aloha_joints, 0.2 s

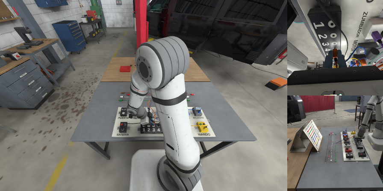R joints -36 22 138 -37 47 158, 342 86 931, 0 -54 -84, 100 0 0, 13. Torso joints 528. Base. Head 0 46. Camera 4 150 1561, 70 0 -72, 0 -100 0
[-0.632, 0.390, 2.401, -0.638, 0.823, 2.752, 0.12, 0.528, 0.000, 0.000, 0.000, -0.001, 0.801]

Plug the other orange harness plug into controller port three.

[-0.632, 0.440, 2.401, -0.669, 0.781, 2.795, 0.00, 0.528, 0.000, 0.000, 0.000, -0.001, 0.800]
